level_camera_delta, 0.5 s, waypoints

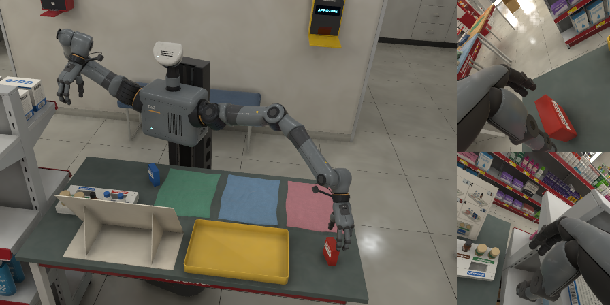R -594 756 1515, -1 100 -1, -45 -1 -89, 58, tips 17 10 124, 27 84 124, 6 84 124, -13 40 67. L 448 1085 1108, 0 100 0, -17 0 99, 91, tips 17 7 124, 28 -100 125, 6 -101 125, -13 -40 67. Base. Camera 1200, 2 55 84, 100 -4 0

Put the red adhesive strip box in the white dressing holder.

R499500501500500500501t500500500i500500500m500500500r500500500 L494539495498500500499t500500500i500500500m500500500r500500499 B500500500
